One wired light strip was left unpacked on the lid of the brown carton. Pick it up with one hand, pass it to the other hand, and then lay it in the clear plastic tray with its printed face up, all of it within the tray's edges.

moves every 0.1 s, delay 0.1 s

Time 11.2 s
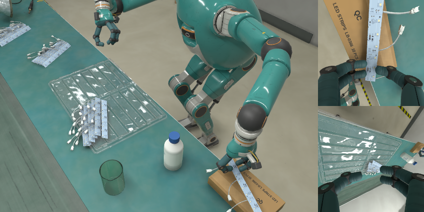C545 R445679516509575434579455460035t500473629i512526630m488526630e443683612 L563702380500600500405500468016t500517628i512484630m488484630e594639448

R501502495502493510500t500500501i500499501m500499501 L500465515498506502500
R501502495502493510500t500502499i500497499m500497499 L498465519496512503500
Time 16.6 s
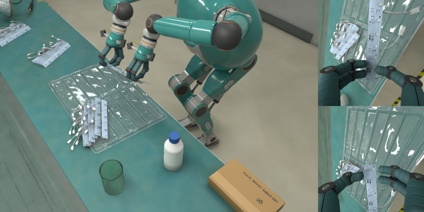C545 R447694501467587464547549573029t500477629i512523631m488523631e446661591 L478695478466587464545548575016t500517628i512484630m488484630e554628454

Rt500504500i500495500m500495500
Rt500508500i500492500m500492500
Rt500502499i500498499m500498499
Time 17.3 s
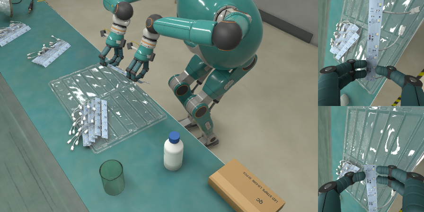C545 R447694501467587464547549573020t500480629i512518631m488518631e446661591 L478695478466587464545548575016t500517628i512484630m488484630e554628454

Rt500502499i500497499m500497499
Rm500497499
Rt500503499
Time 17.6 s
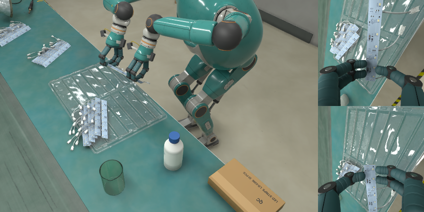C545 R447694501467587464547549573019t500480628i512516630m488516630e446661591 L478695478466587464545548575016t500517628i512484630m488484630e554628454

hold
Ri500498500
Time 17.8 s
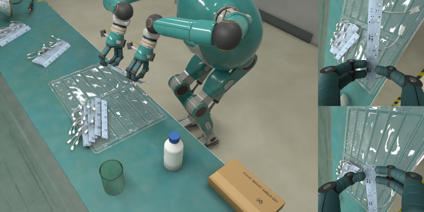C545 R447694501467587464547549573018t500481628i512516630m488516630e446661591 L478695478466587464545548575016t500517628i512484630m488484630e554628454

R501498501t500502500i500497500m500497500
R501497502
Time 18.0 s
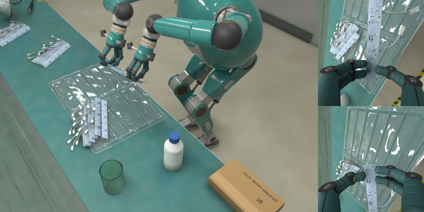C545 R447694501467587464547549573017t500481628i512516630m488516630e446661591 L478695478466587464545548575016t500517628i512484630m488484630e554628454

R501497501t500503500i500497499m500497499
Rm500497499
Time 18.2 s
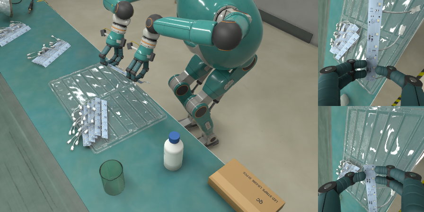C545 R447693501467587464547549573017t500481629i512515631m488516630e446661592 L478695478466587464545548575016t500517628i512484630m488484630e554628454

Rt500504499i500497499
Rm500497499
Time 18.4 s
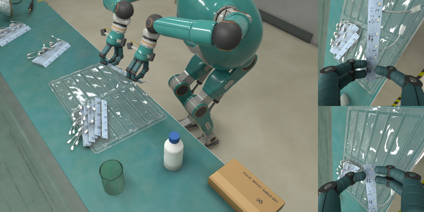C545 R447693501467587464547549573016t500481629i512515631m488515631e446661592 L478695478466587464545548575016t500517628i512484630m488484630e554628454

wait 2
R500499500506500496500
R500498500511501493500
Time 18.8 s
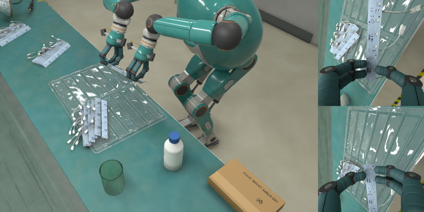C545 R447693501467587464547549573016t500481630i512515631m488515631e446661592 L478695478466587464545548575016t500517628i512484630m488484630e554628454

R500498499508501494500
Lt500499500i500502500m500501500
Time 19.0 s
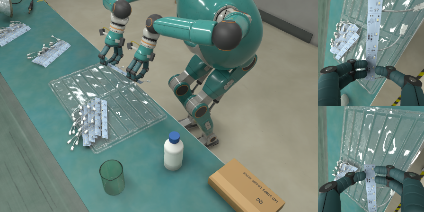C545 R447692501471591471550540577016t500481630i512515631m488515631e448659588 L478695478466587464545548575014t500516628i512485630m488485629e554628454

Lm500501500
Lt500499500m500501500
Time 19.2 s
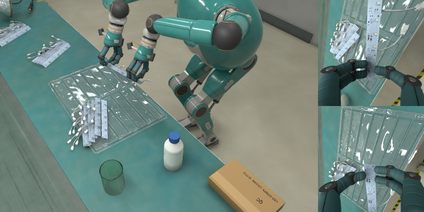C545 R447692501473593474551537577016t500481630i512515631m488515631e448658587 L478695478466587464545548575013t500515628i512486629m488485629e554628454

Lt500498500i500501500m500502500
Li500501500
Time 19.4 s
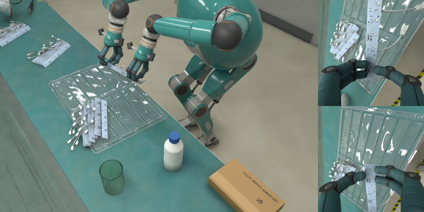C545 R447692501473593473551537577016t500481630i512515631m488515631e448658587 L478695478466587464545548575011t500515628i512487630m488486629e554628454

Li500501500
hold
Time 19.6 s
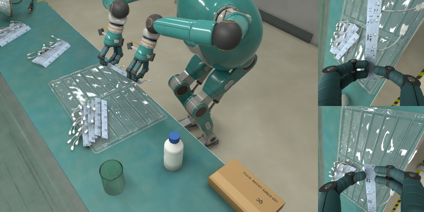C545 R447692501473593473551537577016t500481630i512515631m488515631e448658587 L478695478466587464545548575010t500514628i512488629m488487629e554628454

Lt500503501i500497501m500497501
Lt500507502i500493501m500493501
Lt500509501i500491501m500491501
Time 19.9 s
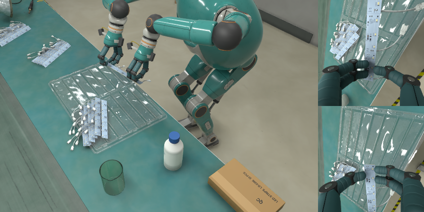C545 R447692501473593473551537577016t500481630i512515631m488515631e448658587 L478695478466587464545548575009t500514628i512488630m488487629e554628454

Lt500507501
hold
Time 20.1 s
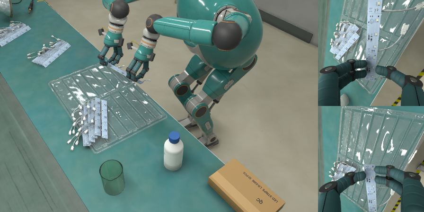C545 R447692501473593473551537577016t500481630i512514631m488515631e448658587 L478695478466587464545548575016t500517629i512484630m488484630e554628454

hold
hold
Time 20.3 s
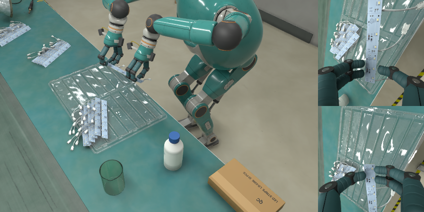C545 R447692501473593473551537577016t500481630i512514631m488515631e448658587 L478695478466587464545548575025t500522629i512480631m488479630e554628454

R498501502 L502498500t500505500i500495500m500495500
R493503505501501499500 L505493501t500506500i500494500m500494500
